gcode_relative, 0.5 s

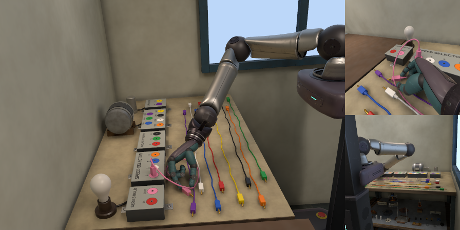R 579 210 17, -10 69 -72, 98 21 6, 10, tips 15 30 124, 15 65 126, 7 43 74, -10 40 66, -21 39 60. Base. Camera 600 985 580, 0 -92 -40, -100 3 -8

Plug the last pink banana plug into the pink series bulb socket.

G91 G1 X7.6 Y6.1 Z1.4 A0.5 B-1.4 C-3.5 S11.1
M100 (thumb) 0.4 -1.1 -0.6
